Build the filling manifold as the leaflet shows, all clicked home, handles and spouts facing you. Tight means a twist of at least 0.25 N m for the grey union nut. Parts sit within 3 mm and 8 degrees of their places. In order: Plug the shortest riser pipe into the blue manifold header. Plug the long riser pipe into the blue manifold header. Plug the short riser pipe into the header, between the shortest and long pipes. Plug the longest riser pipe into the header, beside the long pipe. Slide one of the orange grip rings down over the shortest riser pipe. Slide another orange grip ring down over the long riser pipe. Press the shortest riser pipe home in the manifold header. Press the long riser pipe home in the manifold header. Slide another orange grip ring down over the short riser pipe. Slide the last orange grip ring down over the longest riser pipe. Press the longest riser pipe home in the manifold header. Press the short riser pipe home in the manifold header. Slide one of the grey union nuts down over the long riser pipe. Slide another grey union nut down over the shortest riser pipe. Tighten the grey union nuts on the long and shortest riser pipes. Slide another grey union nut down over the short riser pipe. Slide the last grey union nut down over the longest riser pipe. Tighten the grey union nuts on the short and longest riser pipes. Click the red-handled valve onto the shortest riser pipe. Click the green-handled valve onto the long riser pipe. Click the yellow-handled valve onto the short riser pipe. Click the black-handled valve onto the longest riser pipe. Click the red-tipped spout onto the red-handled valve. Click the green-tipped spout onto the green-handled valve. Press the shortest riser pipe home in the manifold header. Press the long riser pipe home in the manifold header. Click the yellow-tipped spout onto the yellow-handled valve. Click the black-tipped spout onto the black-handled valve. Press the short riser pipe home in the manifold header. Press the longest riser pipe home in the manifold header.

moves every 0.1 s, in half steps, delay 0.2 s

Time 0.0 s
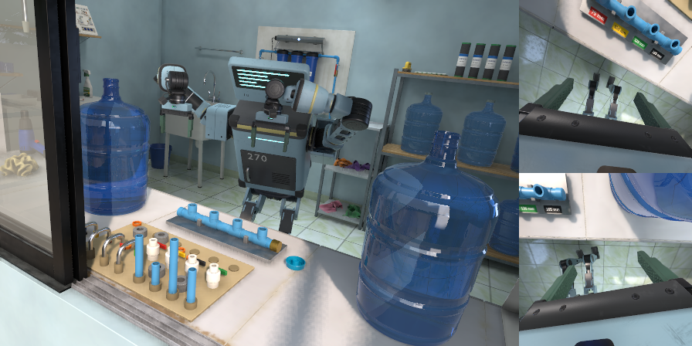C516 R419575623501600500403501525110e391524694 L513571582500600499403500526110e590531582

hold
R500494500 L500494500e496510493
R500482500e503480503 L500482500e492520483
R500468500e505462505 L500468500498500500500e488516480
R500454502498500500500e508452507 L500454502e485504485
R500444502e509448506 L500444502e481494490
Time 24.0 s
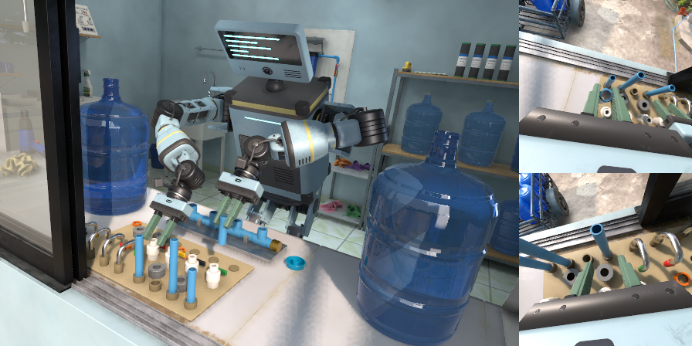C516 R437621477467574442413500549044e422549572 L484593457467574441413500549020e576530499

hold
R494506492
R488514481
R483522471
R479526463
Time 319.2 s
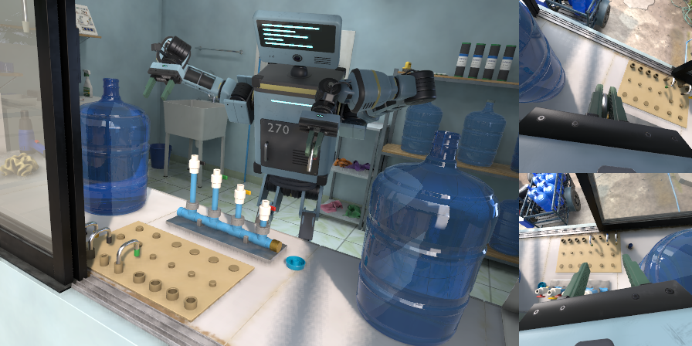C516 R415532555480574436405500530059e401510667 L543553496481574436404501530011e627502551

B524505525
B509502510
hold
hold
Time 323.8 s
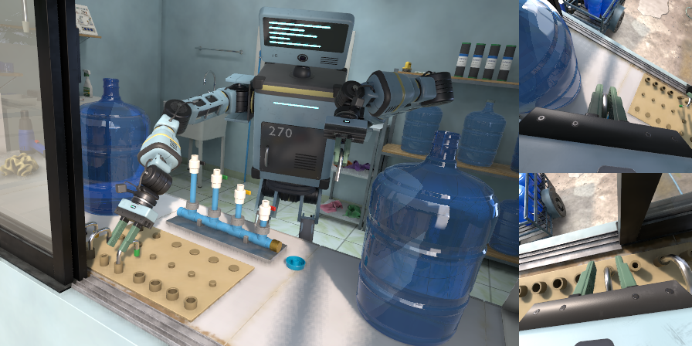C516 R414627474468574442413500549035e430549574 L557553482487574434402501520011e637502544

R500510500
hold
hold
R500500500500500500464
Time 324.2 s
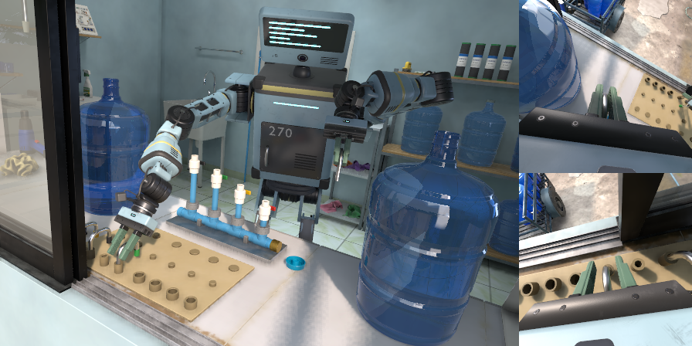C516 R414632474468574441412500548035e432553573 L557553483487574434402501520011e637502545

hold
hold
hold
hold
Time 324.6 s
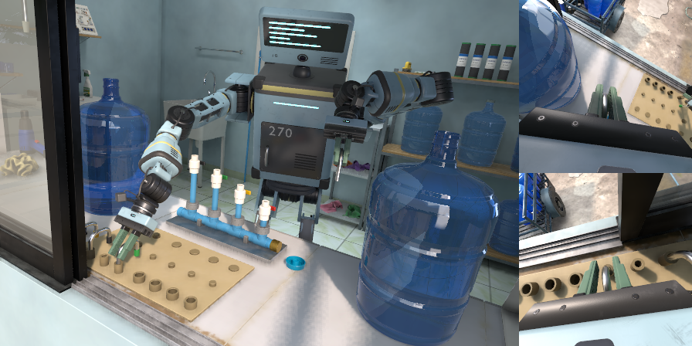C516 R414632474467574441412500548019e432553573 L557553483487574434402501520011e637502545

hold
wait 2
R500492500e497488496
R500480500
R500464500
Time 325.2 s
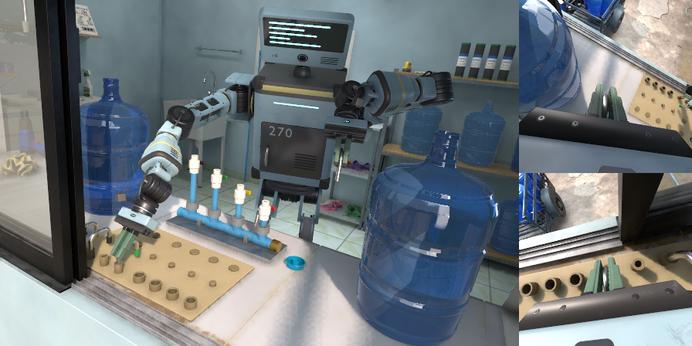C516 R414632474468574441413500548011e432553573 L557553483487574434402501520011e637502545

R500452500
R506440501
R516432501500498500500
R535426505500496500500e479446509
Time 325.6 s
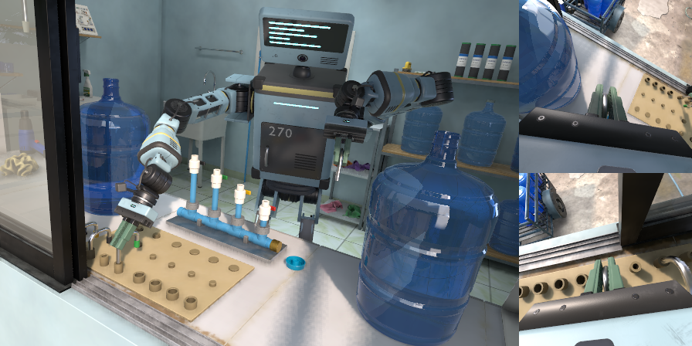C516 R414623474467574441413500549011e429547574 L557553483487574434402501520011e637502545

R554426508500494500500e483444509
R564430508502492500500e489450508
R570432509502490500500e493456505
R574430508500490500500e497456505
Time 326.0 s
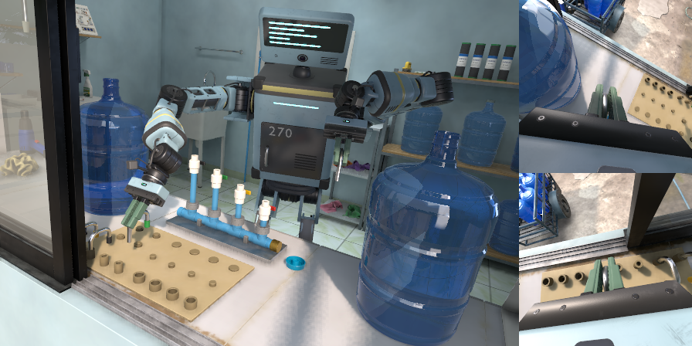C516 R423607475470574440411500545011e424536577 L557553483487574434402501520011e637502544

R574432508500490498500e501458504
R574432508500490498500e504460501
R575432510500490500500e508460499
R575432510502490500500e514458496
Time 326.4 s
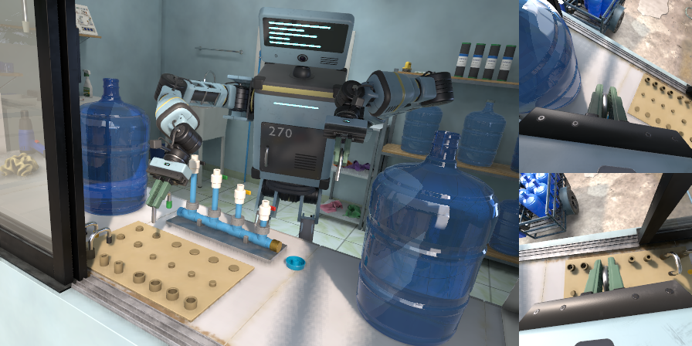C516 R439592477475574438408501538011e423526578 L557553483487574434402501520011e637502545

R574432508502490500500
R576430508500490500500
R575434510500490500500
R574430508500490500500
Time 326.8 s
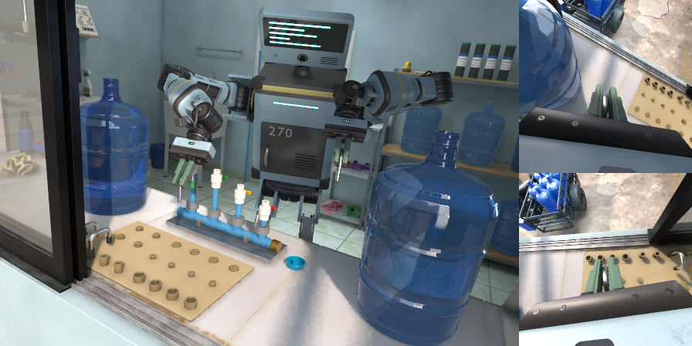C516 R456576479479574437405500531011e426517577 L557553483487574434402501520011e637502545

R572432509500490500500e525460494
R568436509500492500500e529458493
R562442508500492500500
R548456507500494500500
